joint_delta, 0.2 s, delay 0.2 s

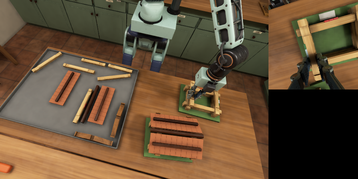R joints -25 41 15 94 -13 47 -134, 464 314 90, 0 1 -100, 2 100 1, 20. Torso joints 415. Base. Camera 840 53 671, -49 -5 -87, -23 97 8

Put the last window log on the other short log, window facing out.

R498513498504495483504480
